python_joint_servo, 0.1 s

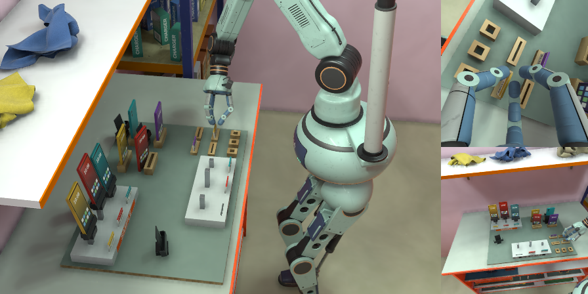R joints 32 28 126 55 52 -65, 361 -53 86, 15 62 -77, 97 -23 0, 16, tips 0 -17 146, 14 8 147, -14 8 146. Torso joints 306. Base. Camera 514 1472 1231, -9 -77 -63, -99 11 0
arm.servo_j([0.551, 0.488, 2.196, 0.958, 0.904, -1.137])
arm.gripper.move(0.016)
arm.move_thumb(0.000, -0.017, 0.146)
arm.move_index(0.014, 0.008, 0.147)
arm.move_middle(-0.014, 0.008, 0.146)
torso.move(0.306)
base.move(0.000, 0.000, 0.000)

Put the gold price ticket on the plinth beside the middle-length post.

arm.servo_j([0.575, 0.517, 2.158, 0.930, 0.917, -1.130])
arm.move_thumb(0.000, -0.016, 0.147)
arm.move_middle(-0.013, 0.007, 0.146)
